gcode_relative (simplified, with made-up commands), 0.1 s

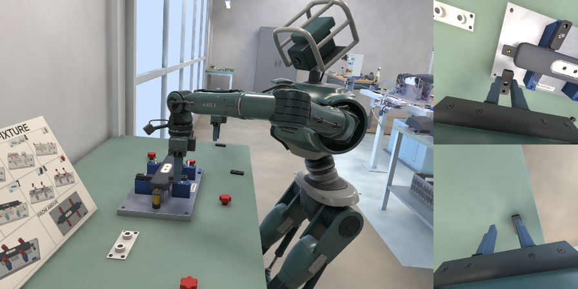R 252 -479 50, 1 0 -100, -40 -92 0, 40. L 513 202 123, 0 0 -100, -21 -98 0, 21. Base. Camera 622 1113 482, -22 -94 -28, -98 21 7

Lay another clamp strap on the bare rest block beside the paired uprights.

T1 G91 G1 X-7.9 Y-4.0 Z-2.7 A0.1 B0.1 C0.8 S40.0
T2 G91 G1 X-5.7 Y-21.4 Z-1.9 A0.2 B0.0 C-0.7 S1.0
